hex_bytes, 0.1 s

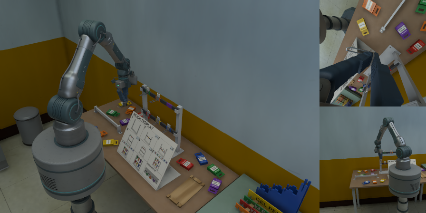R -224 947 1520, 1 98 -19, 51 15 85, 3. Base. Camera 1240, 0 55 84, 100 -1 0

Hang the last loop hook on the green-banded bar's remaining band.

6CE7BE73983481A840FFF800800800
